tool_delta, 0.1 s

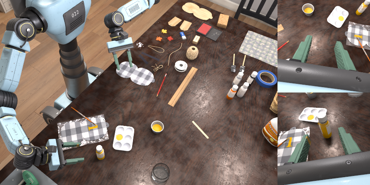R -201 1011 415, 84 45 29, 33 0 -95, 60. L -25 887 782, 24 71 -66, -96 7 -28, 48. Camera 1885, 4 81 58, 100 -4 0

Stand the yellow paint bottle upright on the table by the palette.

R509501480500491500500 L500500500
